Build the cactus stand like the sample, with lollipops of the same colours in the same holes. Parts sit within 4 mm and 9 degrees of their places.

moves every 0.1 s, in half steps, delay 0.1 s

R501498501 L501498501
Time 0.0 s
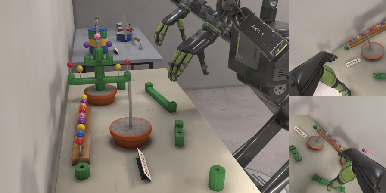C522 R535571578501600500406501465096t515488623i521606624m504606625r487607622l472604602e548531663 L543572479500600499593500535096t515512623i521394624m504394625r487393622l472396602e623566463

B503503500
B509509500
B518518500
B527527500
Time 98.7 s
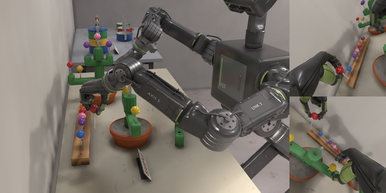C522 R490604538502599511402504478043t515518624i524576625m506576625r491540566l478539559e518552616 L469603481478596515582527450022t515473625i524435626m506436625r490459561l478459555e559593431

L589464506504520499500
L593474508503520497500
L596484508503522497500e541504462
L595492509504524499500
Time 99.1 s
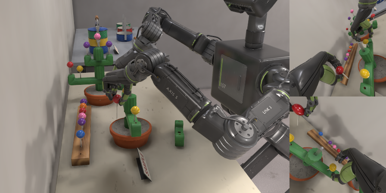C522 R490604538502599511402504478043t515518624i524576625m506576625r490540566l478539559e518552616 L488595483481596520574528439022t515473625i524435626m506436625r490459561l478459555e566594423

L581502506504520499500
L559506505501514499500
L533506504
R501498501 L511500503
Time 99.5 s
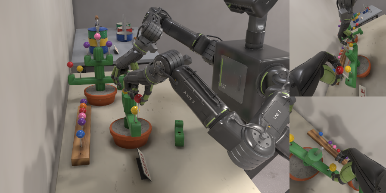C522 R490604538502599511402504478043t515518624i524576625m506576625r491540566l478539559e519553616 L504596485484596523566528430022t515473625i524435626m506436625r490459561l478459555e575596416

L503500503501502499500
L501498501
hold
Lt502494498i499504499
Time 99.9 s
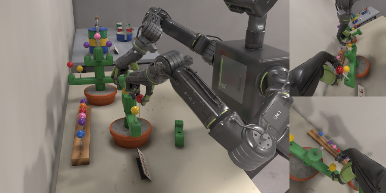C522 R490604538502599511402504478043t515518624i524576625m506576625r491540566l478539559e519553616 L504596485485596524565528430022t515473625i524435626m506436625r490459561l478459555e575597416

hold
hold
hold
hold
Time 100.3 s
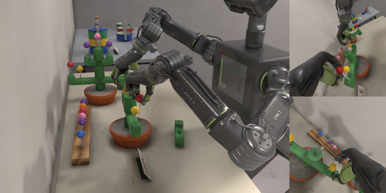C522 R490604538502599511402504478043t515518624i524576625m506576625r491540566l478539559e519553616 L504596485485596524565528430022t515473624i524435626m506437625r490459561l478459555e575596416

hold
L491506492503500500500
L482514485506500497500
L484514490
L491510497
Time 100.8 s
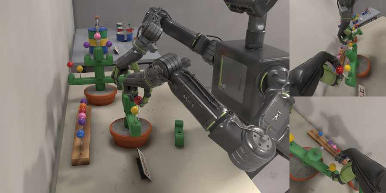C522 R490604538502599511402504478043t515518624i524576625m506576625r491540566l478539559e519553616 L502598483486596526566529430022t516473624i524435626m506437625r490459561l478459555e575598417

L496508501
L496508501
L499510501
L501510501
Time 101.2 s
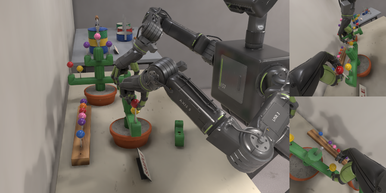C522 R490604538502599511402504478043t515518624i524576625m506576625r491540566l478539559e519553616 L500600483486595526566529430022t516473624i524435626m506437625r490459561l478459555e574599417

hold
hold
L501498499
hold
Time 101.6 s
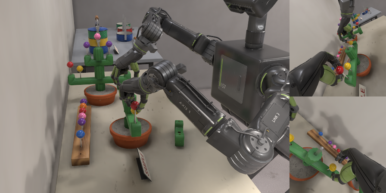C522 R490604538502599511402504478043t515518624i524576625m506576625r491540566l478539559e519553616 L500602484486595526566529430022t516473624i524435626m506437625r490459561l478459555e575600417

L503500500t500494499i500504499
L506508497504500507500
L511514494507500513500
L511514494507500510500
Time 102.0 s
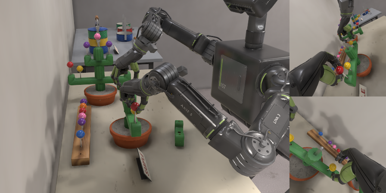C522 R490604539502599511402504478043t515518624i524576625m506576625r490540566l478539559e519553616 L500603483484595527565531431022t515473624i524435626m506436625r490459561l478459555e576601417

L508510497504500507500
hold
L503500500501500501500
hold
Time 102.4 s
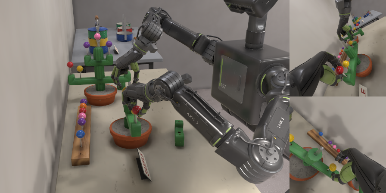C522 R490604538502599511402504478043t515518624i524576625m506576625r490540566l478539559e519553616 L501605483479593531563537432022t515473624i524435626m506436625r490459561l478459555e580605415

hold
Lt500496499i499503499
Lt500498500i500501500m500501500
L500496500t500501500i500499500m500499500
Lt500503500i500497500m500496500
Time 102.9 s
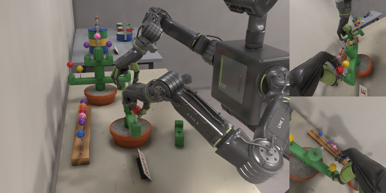C522 R490604538502599511402504478043t515518624i524576625m506576625r491540566l478539559e519553616 L501605482479593531563537432023t515474624i524435626m506436625r490459561l478459555e581606415

Lt500505500i500495500m500494500
Lt500510500i500489500m500489500r500500502l500500502
Lt500506500i500491500l500502503
Li500495500
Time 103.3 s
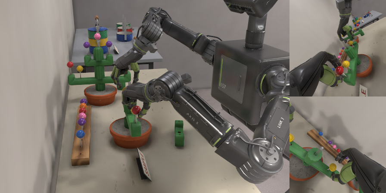C522 R490604538502599511402504478043t515518624i524576625m506576625r491540566l478539559e519553616 L501605482479593531563537432034t515479625i524430626m506430625r490459561l478459555e580605415

Lr500500502l501501503
hold
L503498500r500500502
L503496500r500500502l500500501
L504488499
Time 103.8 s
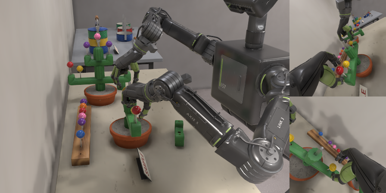C522 R490604538502599511402504478043t515518624i524576625m506576625r491540566l478539559e519553616 L501605482479593531563537432043t515482624i524424626m506424625r490459564l479461559e580605415

L506468497
L507454496
L506466497
hold
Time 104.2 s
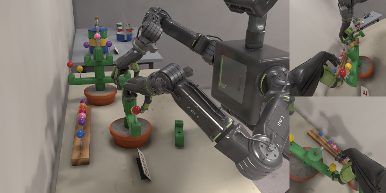C522 R490604538502599511402504478043t515518624i524576625m506576625r490540566l478539559e519553616 L502599482478593531563538432043t515482624i524424626m506424625r490459566l479461560e579603415

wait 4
L501498501
hold
hold
R487474502500502500500t500495500i500505500m501505500
R470450502499504501500
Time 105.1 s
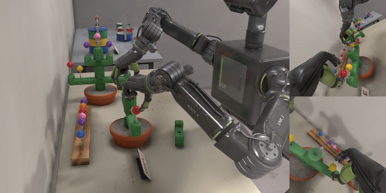C522 R490604538502599511402504478043t515518624i524576625m506576625r491540566l478539559e519553616 L502598482479593531563537432043t515482624i524424626m506424625r490459566l479461560e579602415

R446450503496504501500
R424464506494506500500
R412484506494506500500
R410498506494506503500e489508486
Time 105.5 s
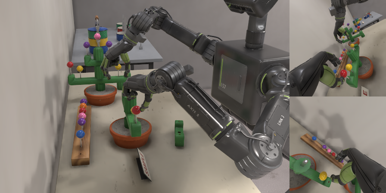C522 R480595539502600509402503481052t515514624i524580625m507580625r490540566l478539559e518552615 L502598482479593531563537432043t515482624i524424626m506424625r490459566l479461560e579602415

R412512506494506503500e487512485
R415522506494506503500e483520483
R421538506494506503500e481526482
R428552505494506503500
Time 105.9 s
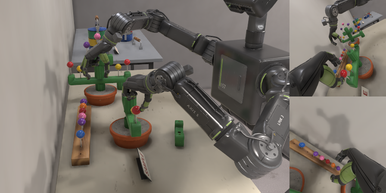C522 R458597540502600504401502486052t515513624i524580625m507580625r491540566l478539559e515555612 L502598482479593531563537432043t515482624i524424626m506424625r490459566l479461560e579602415

R443568503494506503500
R458576503
R475570503497502503500
R490556501
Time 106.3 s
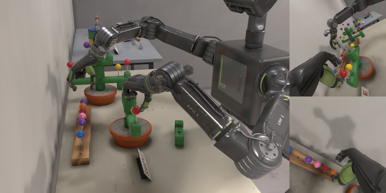C522 R445611541501600501401501490052t515513624i524580625m507580625r490540566l478539559e511563609 L502598482479593531563537432043t515482624i524424626m506424625r490459566l479461560e579602415

R500530500
R503508500
hold
hold
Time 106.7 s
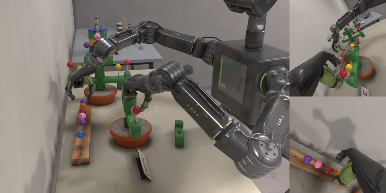C522 R443620541500600500400500490052t515513624i524580625m507580625r490540566l478539559e510566609 L502598482479593531563537432043t515482624i524424626m506424625r490459566l479461560e579602415

hold
R503524491t500506500i500495500m500495500e496502490
R503550486
R503558489t500506500
R501552496500502500500t500505500i500496500m500496500
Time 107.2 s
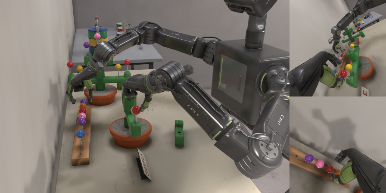C522 R443623540500600500400500490048t515516625i524578625m507578625r490540566l478539559e510568608 L502598482479593531563537432043t515482624i524424626m506424625r490459566l479461560e579602415

R501536499t500504500i500496500m500496500
R503522500500500500500t500504500i500496500m500496500
Rt500504500i500496500m500496500
R501502501t500504500i500496500m500496500
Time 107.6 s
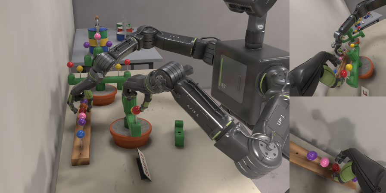C522 R443634539500600500400500491035t515522625i524572625m507572625r490540566l478539559e509572607 L502598482479593531563537432043t515482624i524424626m506424625r490459566l479461560e579602415

Rt500504500i500496500m500496500
Rt500505500i500496500m500496500
R503496500t500505500i500496500m500496500
Rt500501500i500496500m500496500
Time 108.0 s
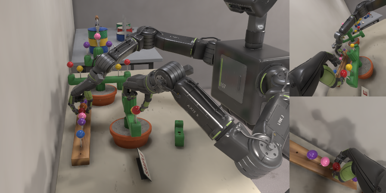C522 R443635539500600500400500491026t515526625i524568625m507568625r490540566l478539559e509572607 L502598482479593531563537432043t515482624i524424626m506424625r490459566l479461560e579602415

Rt500503499i500499500m500499500
Rt501508498i499498499m499498499r500500498l501500499
R501492499t501513496i499497499m499497498r500500497l501500497
R503468500t501510497i499497499
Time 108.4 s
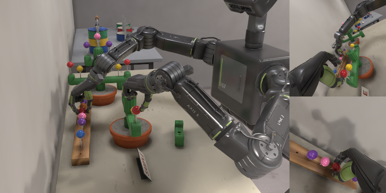C522 R443635539500600500400500491025t515526625i524566625m507566625r490540566l478539559e509572607 L502598482479593531563537432043t515482624i524424626m506424625r490459566l479461560e579602415

R504442501t500507498m500496499r500500497
R511426503t500505499m500496499r499500497l500500498e509468506
R520420506t500504499m500497499l500500498e510458504
R534414508501502499500r500500497l500500498
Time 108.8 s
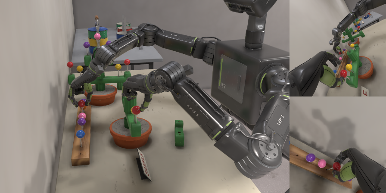C522 R444624539500600500400500491023t515529624i523567625m506567625r490540562l479539556e510568608 L502598482479593531563537432043t515482624i524424626m506424625r490459566l479461560e579602415

R548410514503504500500t500504499r500501498l500501498
R564416518503506500500i500498500
R578426521504508499500m500498500l500501500
R588442525504508499500e527468529
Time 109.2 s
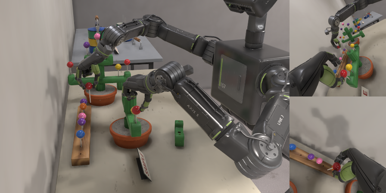C522 R453606542500600501400500494024t515528624i523567625m506567625r490541559l478540554e514559613 L502598482479593531563537432043t515482624i524424626m506424625r490459566l479461560e579602415

R594456525504508499500r500501501e529472531
R599472528504510499500e526480531
R599484528506510500500e523486528
R584496523504508499500e519490521
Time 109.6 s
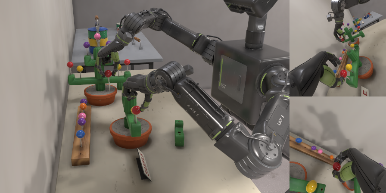C522 R473596548500600504400500500024t515528624i524567625m506567625r490541560l478541554e520553620 L502598482479593531563537432043t515482624i524424626m506424625r490459566l479461560e579602415

R565506516503506497500t499504500
R538506510503504497500
hold
hold
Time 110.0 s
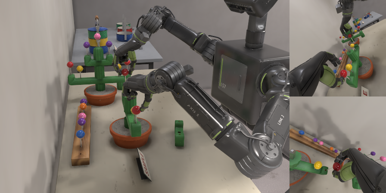C522 R487596552501600506400500505024t514528624i524567625m506567625r490542560l478541554e523552624 L502598482479593531563537432043t515482624i524424626m506424625r490459566l479461560e579602415

hold
hold
hold
hold
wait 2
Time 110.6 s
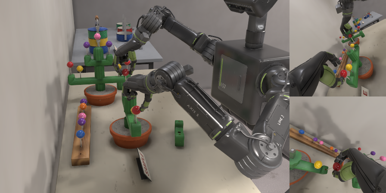C522 R487596552501600507400501505024t514528625i524567625m506567625r490542560l478541554e523552624 L502598482479593531563537432043t515482624i524424626m506424625r490459566l479461560e579602415

R506508494501500504500
R507516490501500507500
R506516494500500506500
R501512501
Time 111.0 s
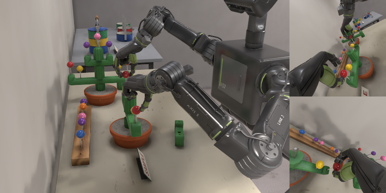C522 R488599550498600507400498505024t514528625i524567625m506567625r490542560l478541554e522552623 L502598482479593531563537432043t515482624i524424626m506424625r490459566l479461560e579602415

R499510504t501504499
R499508504
R500508503
R501508501
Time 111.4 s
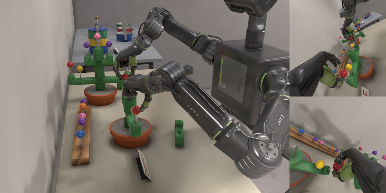C522 R488601551498600507400498505024t514528625i524567625m506567625r490542560l478541554e522554623 L502598482479593531563537432043t515482624i524424626m506424625r490459566l479461560e579602415

hold
R501500499
hold
hold
R500506497507500496500
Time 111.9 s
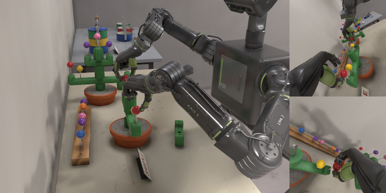C522 R487602551498600507400498505024t515528625i524567625m506567625r490542560l478541554e522554623 L502598482479593531563537432043t515482624i524424626m506424625r490459566l479461560e579602415

R500514494513500493500
R499514493511500494500
R500510494507500496500
hold
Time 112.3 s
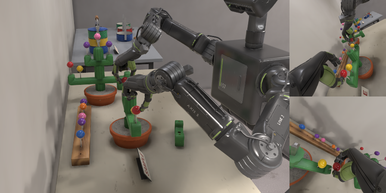C522 R487605550502599514400501505024t515528625i524567625m506567625r490542560l478541554e520553620 L502598482479593531563537432043t515482624i524424626m506424625r490459566l479461560e579602415

R503500500501500499500
hold
hold
Rt500503499
Rt500501500i500499500m500499500
